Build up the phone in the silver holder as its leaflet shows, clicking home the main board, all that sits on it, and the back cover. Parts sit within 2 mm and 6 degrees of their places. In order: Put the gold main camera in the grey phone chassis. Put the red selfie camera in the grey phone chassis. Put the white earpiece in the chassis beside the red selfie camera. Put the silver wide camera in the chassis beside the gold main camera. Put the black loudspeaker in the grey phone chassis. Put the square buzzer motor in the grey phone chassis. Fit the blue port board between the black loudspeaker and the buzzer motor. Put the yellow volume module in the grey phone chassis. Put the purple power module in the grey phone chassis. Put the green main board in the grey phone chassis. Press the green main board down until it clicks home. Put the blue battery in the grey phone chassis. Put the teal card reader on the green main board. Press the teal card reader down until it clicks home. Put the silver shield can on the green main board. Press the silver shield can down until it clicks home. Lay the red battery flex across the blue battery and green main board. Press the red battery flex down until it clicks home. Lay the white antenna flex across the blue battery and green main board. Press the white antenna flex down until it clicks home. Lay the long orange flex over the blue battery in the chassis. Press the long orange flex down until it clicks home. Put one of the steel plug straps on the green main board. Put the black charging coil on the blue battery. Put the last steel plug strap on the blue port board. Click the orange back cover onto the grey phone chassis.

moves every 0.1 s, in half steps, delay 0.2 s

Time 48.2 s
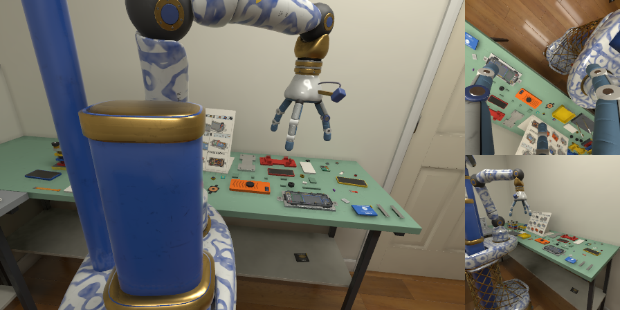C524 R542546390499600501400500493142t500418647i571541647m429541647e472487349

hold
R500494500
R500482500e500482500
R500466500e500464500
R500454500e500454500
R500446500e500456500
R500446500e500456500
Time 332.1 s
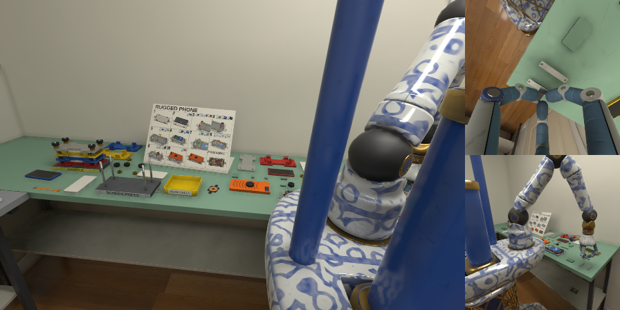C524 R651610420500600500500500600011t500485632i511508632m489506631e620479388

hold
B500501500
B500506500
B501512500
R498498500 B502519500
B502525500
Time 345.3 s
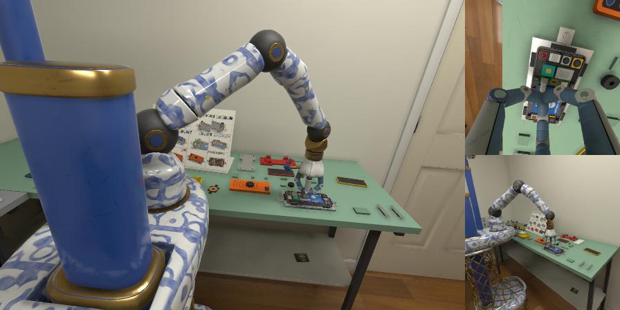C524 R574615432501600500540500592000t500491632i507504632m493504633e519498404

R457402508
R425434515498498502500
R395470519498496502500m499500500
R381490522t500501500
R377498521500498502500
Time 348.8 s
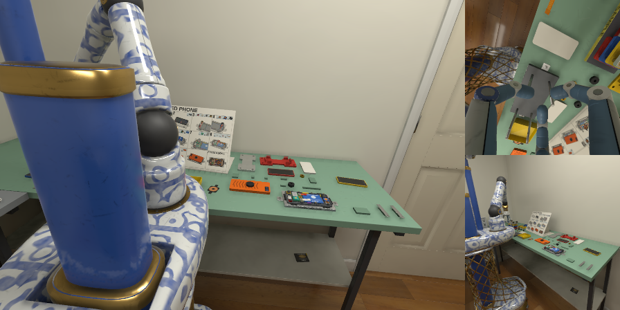C524 R370590445501600499518500598029t500478633i519511632m481511633e428477417

R379500488502496502500
R379504488e425564511
R389528490500498504500
R407558492500498504500
R443586495502496502500
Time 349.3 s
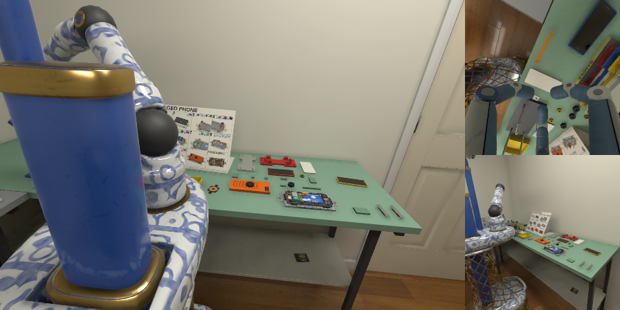C524 R338590441501600499514500599029t500478633i519511632m481511633e408491421

R476602498
R496596500500498504500
R502584502500498504500
R502568502
R500550500
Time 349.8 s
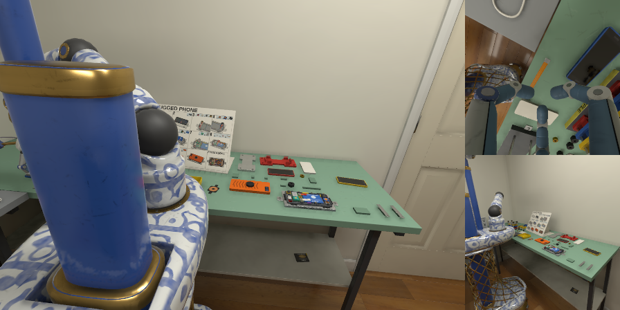C524 R324611440501600499513500599029t500478633i519511632m481511633e394509423

R502526500
R502508500
hold
hold
R502502500
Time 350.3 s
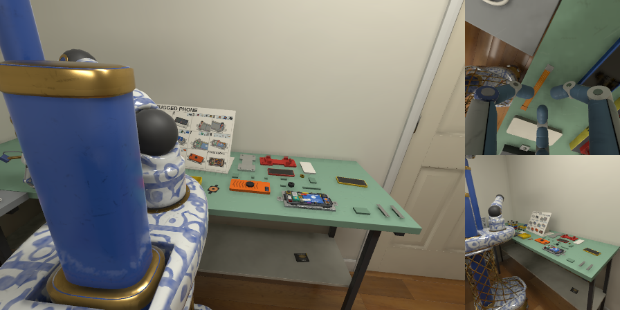C524 R325622440500600500512500599029t500478633i519511632m481511633e392515424

R504504498
R506506495
R507506493
R507508493
R507508493500498498500
R506508495
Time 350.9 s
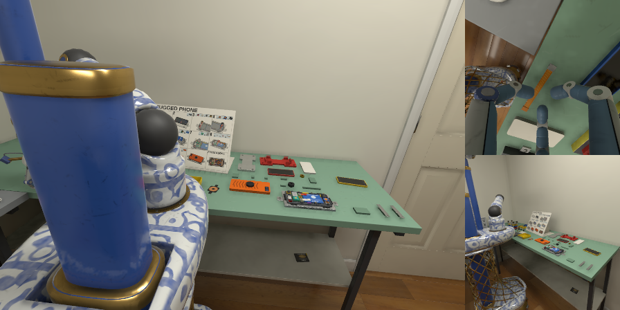C524 R326623439499600500512500599029t500478633i519511632m481511633e392515423

R502510498500500500500
R500510500
R500510500
R500510500
R500512500
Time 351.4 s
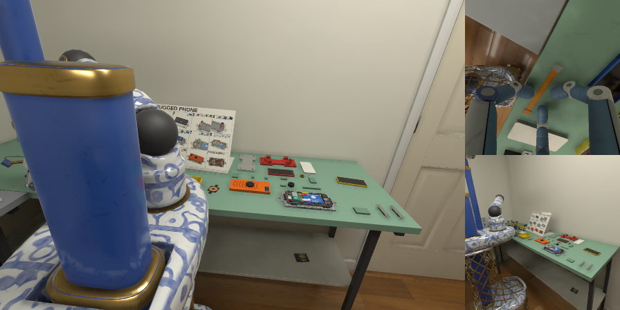C524 R327626438500600500511500599029t500478633i519511632m481511633e391515423

R500512500
R502512500
R500498500
Ri500500501m500500501
hold
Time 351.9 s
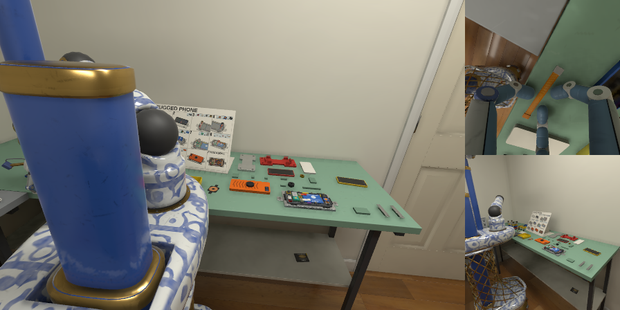C524 R327628438500600500511500599028t500478632i519511632m481511632e391517424

R502500500
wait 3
R500502500
Rt500506500i495497500m505497500
R500504500t500510500m509495500
Rt500504500m505497500
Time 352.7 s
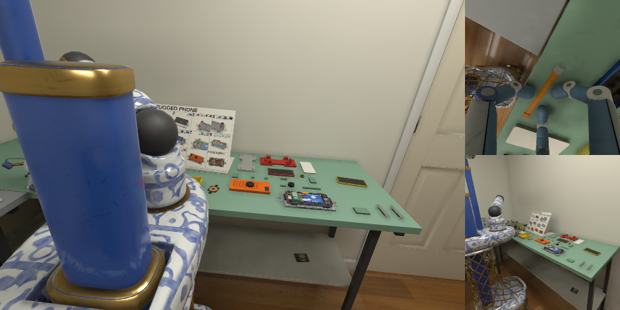C524 R327628438500600500512500599028t500478633i519511633m481511633e391516423

Rt500503500i495498500m504497500
Rt500498500i499500500m501500500
R502502500t500501499i498499498m503499498
hold
Ri498499499m503498499
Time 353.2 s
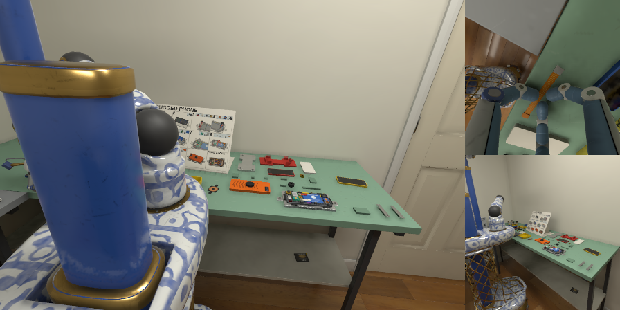C524 R327628438500600500512500599014t500485632i513508633m487507633e391517423

Rm501498500
Ri499499500
hold
R500488500
R500470500
R500442500
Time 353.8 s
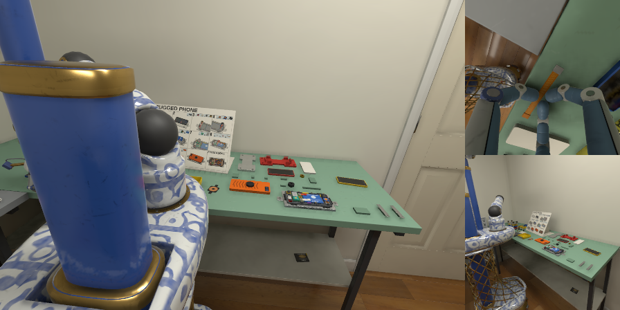C524 R327628438500600500512500599012t500485632i511507631m490507632e391517423

R500416500
R500396502
R502382502
R523386508
R556406519
